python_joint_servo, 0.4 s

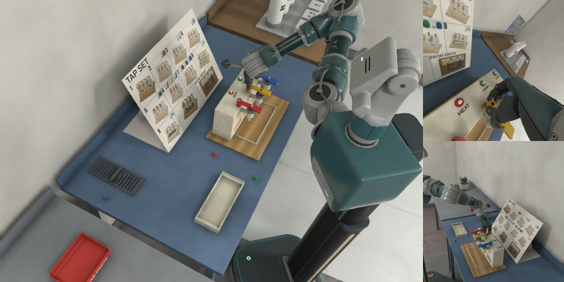R joints 66 128 -100 131 48 -82 126, 116 -553 1009, -7 0 -100, -36 -93 2, 8, tips 15 34 124, 24 56 125, 6 57 125, -11 43 56, -22 42 51. Torso joints 798. Base. Camera 562 429 2042, -19 -57 -80, -97 22 7
arm.servo_j([1.154, 2.233, -1.748, 2.287, 0.846, -1.430, 2.196])
arm.gripper.move(0.008)
arm.move_thumb(0.015, 0.034, 0.124)
arm.move_index(0.024, 0.056, 0.125)
arm.move_middle(0.006, 0.057, 0.125)
arm.move_ring(-0.011, 0.043, 0.056)
arm.move_little(-0.022, 0.042, 0.051)
torso.move(0.798)
base.move(0.000, 0.000, 0.000)

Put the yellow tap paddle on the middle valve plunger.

arm.servo_j([1.152, 2.235, -1.754, 2.284, 0.842, -1.423, 2.196])
arm.gripper.move(0.000)
arm.move_thumb(0.015, 0.047, 0.120)
arm.move_index(0.022, 0.051, 0.123)
arm.move_middle(0.006, 0.050, 0.122)
